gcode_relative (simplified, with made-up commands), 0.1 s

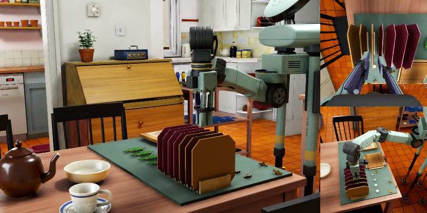R 652 469 963, -1 0 -100, 37 -93 0, 22. Base. Camera 946 1600 1199, -14 -98 -16, -99 15 -2

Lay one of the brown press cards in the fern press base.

G91 G1 X0.0 Y0.0 Z0.0 A0.0 B0.0 C0.0 S20.7
